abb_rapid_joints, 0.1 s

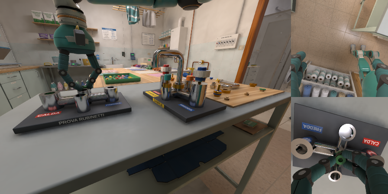R joints 109 52 -78 92 -83 85 151, 529 -96 938, 2 4 -100, -4 100 4, 11, tips 0 -15 145, 12 13 146, -12 14 146. L joints 100 118 -49 124 -55 106 -51, 301 380 1116, 0 0 -100, 0 -100 0, 126, tips 0 75 145, 12 -74 147, -12 -74 147. Torso joints 432. Base. Head -38 20. Camera 176 -57 1008, 74 -58 -34, -62 -79 0
T_ROB_R: MoveAbsJ [108.6,51.6,-78.0,91.5,-82.7,84.8,151.2], vmax, fine, tool0;
T_ROB_R: g_MoveTo 10.7;
T_ROB_R: Set_thumb [0.0,-14.7,145.1];
T_ROB_R: Set_index [11.5,12.7,146.1];
T_ROB_R: Set_middle [-11.5,13.6,146.2];
T_ROB_L: MoveAbsJ [100.1,117.7,-48.8,123.6,-55.5,105.8,-50.9], vmax, fine, tool0;
T_ROB_L: g_MoveTo 126.1;
T_ROB_L: Set_thumb [0.0,75.1,145.4];
T_ROB_L: Set_index [11.5,-74.0,146.6];
T_ROB_L: Set_middle [-11.5,-74.0,146.6];
Set_torso [432.0];
Set_base [0.0,0.0,0.0];
Set_head [-38.1,20.0];

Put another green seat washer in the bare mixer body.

T_ROB_R: g_MoveTo 13.9;
T_ROB_R: Set_thumb [0.0,-16.7,145.1];
T_ROB_R: Set_index [11.5,15.2,146.1];
T_ROB_R: Set_middle [-11.5,16.1,146.3];
Set_base [-0.1,-0.1,0.0];
Set_head [-37.9,19.9];
